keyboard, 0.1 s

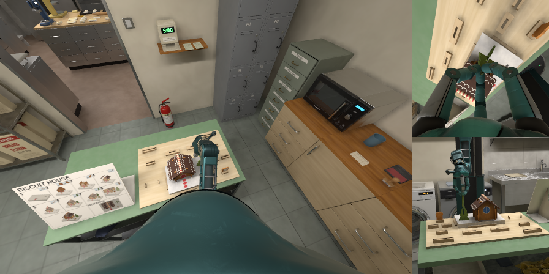R -32 696 401, -11 97 22, 29 24 -93, 2, tips 0 -7 152, 10 6 151, -8 5 152. Base. Camera 900, 0 81 59, 100 0 0

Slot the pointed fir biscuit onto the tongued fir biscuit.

> f3 x2
